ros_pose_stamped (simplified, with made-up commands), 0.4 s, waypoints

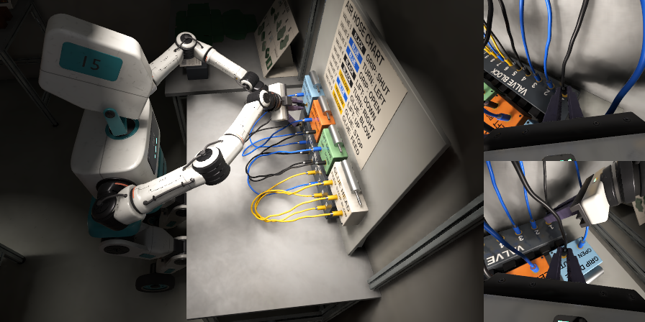R 680 183 198, 70 43 -57, -1 80 60, 13. L 683 209 67, 70 -44 -56, 0 79 -61, 14. Base. Camera 374 -656 1037, 6 58 -82, 100 -10 0
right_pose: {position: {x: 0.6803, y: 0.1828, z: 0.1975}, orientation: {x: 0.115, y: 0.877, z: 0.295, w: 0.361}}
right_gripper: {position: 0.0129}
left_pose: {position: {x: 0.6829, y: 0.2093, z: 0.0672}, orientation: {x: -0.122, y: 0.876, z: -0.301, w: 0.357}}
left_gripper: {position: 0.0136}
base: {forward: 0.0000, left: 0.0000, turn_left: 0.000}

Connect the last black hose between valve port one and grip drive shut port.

right_pose: {position: {x: 0.7014, y: 0.1816, z: 0.2003}, orientation: {x: 0.115, y: 0.876, z: 0.296, w: 0.363}}
right_gripper: {position: 0.0000}
left_pose: {position: {x: 0.7044, y: 0.2110, z: 0.0705}, orientation: {x: -0.122, y: 0.876, z: -0.300, w: 0.357}}
left_gripper: {position: 0.0000}
base: {forward: -0.0005, left: -0.0001, turn_left: 0.000}
